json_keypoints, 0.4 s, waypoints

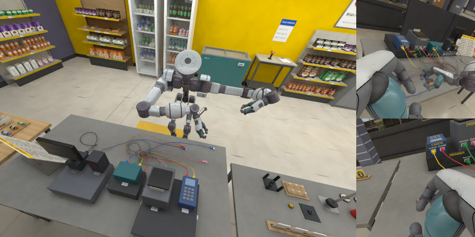R 618 285 137, 14 69 -71, 98 -20 0, 13, tips 24 35 133, 26 82 135, 9 54 93. L 442 521 346, -21 -74 -64, -97 26 1, 10, tips 24 -37 133, 26 -80 135, 9 -54 93. Base. Camera 1440 126 1013, -74 -9 -67, -20 98 9
{"right": {"points": [601.0, 201.4, 221.7, 601.8, 288.0, 137.0, 634.3, 281.3, 137.0], "thumb": [23.9, 34.5, 133.1], "index": [25.7, 81.8, 135.1], "middle": [8.8, 54.5, 93.1]}, "left": {"points": [467.3, 609.1, 423.3, 427.9, 524.7, 346.2, 456.6, 517.0, 345.7], "thumb": [24.2, -36.8, 133.2], "index": [25.9, -79.9, 135.5], "middle": [8.9, -53.9, 92.7]}, "base": [0.0, 0.0, 0.000]}

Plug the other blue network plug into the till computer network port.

{"right": {"points": [602.8, 222.5, 129.1, 602.2, 310.1, 45.5, 634.9, 304.0, 45.4], "thumb": [23.4, 34.4, 132.6], "index": [25.0, 81.9, 134.9], "middle": [8.8, 54.5, 93.2]}, "left": {"points": [467.5, 608.4, 423.4, 428.0, 524.0, 346.3, 457.0, 516.1, 345.9], "thumb": [23.6, -36.5, 133.2], "index": [26.1, -80.3, 135.6], "middle": [8.9, -53.9, 92.8]}}
